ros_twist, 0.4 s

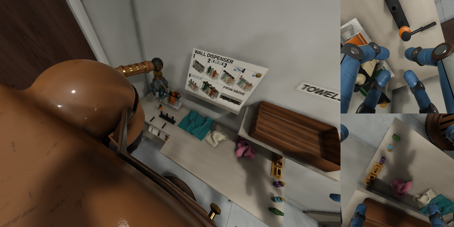R 487 -454 468, 0 0 -100, 0 100 0, 195, tips 0 -110 179, 109 0 179, 0 109 179, -109 0 179. L 517 606 264, 2 1 -100, -86 -51 -2, 43, tips 0 31 179, 32 0 179, 0 -31 179, -31 0 179. Base. Head 45 53. Camera 87 53 946, 42 42 -80, 71 -70 0

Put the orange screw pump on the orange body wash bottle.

right_twist: {linear: {x: 0.000, y: 0.000, z: 0.000}, angular: {x: 0.00, y: 0.00, z: 0.00}}
right_gripper: {position: 0.195}
right_thumb: {thumb_x: 0.000, thumb_y: 0.000, thumb_z: 0.000}
right_index: {index_x: 0.000, index_y: 0.000, index_z: 0.000}
right_middle: {middle_x: 0.000, middle_y: 0.000, middle_z: 0.000}
right_ring: {ring_x: 0.000, ring_y: 0.000, ring_z: 0.000}
left_twist: {linear: {x: -0.035, y: -0.023, z: -0.017}, angular: {x: -0.02, y: 0.02, z: 0.69}}
left_gripper: {position: 0.044}
left_thumb: {thumb_x: 0.000, thumb_y: 0.000, thumb_z: 0.000}
left_index: {index_x: 0.000, index_y: 0.000, index_z: 0.000}
left_middle: {middle_x: 0.000, middle_y: 0.000, middle_z: 0.000}
left_ring: {ring_x: 0.000, ring_y: 0.000, ring_z: 0.000}
cmd_vel: {linear: {x: 0.000, y: 0.000}, angular: {z: 0.000}}
head: {pan: 0.00, tilt: 0.00}
